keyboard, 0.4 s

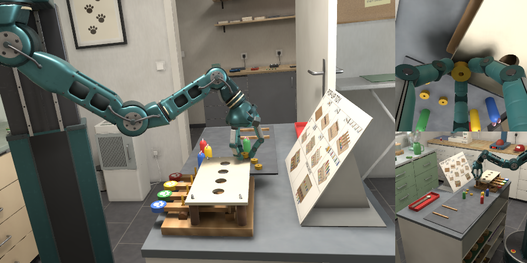R 108 354 933, 0 100 0, -98 0 21, 23, tips 0 -20 152, 17 10 153, -16 10 152. Base. Camera 466, -3 28 96, 100 10 0

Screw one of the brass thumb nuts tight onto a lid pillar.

> e29 x17 thumb 0 7 -3 index -10 -6 -6 middle 10 -5 -6
